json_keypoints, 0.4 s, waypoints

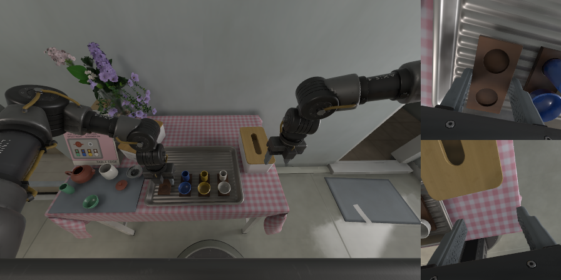R 450 -257 162, 0 0 -100, 4 -100 0, 68. L 417 195 45, 0 0 -100, 1 -100 0, 49. Base. Head 0 50. Camera 127 0 671, 64 0 -77, 0 -100 0
{"right": {"points": [450.8, -257.3, 281.8, 448.7, -212.9, 161.9, 452.1, -301.2, 161.6]}, "left": {"points": [417.0, 194.5, 165.0, 417.3, 160.2, 44.9, 416.3, 229.3, 45.1]}, "base": [0.0, 0.0, 0.000], "head": [0.000, 0.871]}

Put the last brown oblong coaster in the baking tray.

{"right": {"points": [451.1, -257.1, 281.7, 448.9, -212.7, 161.9, 452.3, -301.0, 161.6]}, "left": {"points": [416.7, 194.7, 141.6, 416.9, 165.1, 21.6, 416.1, 224.5, 21.7]}, "head": [0.001, 0.872]}
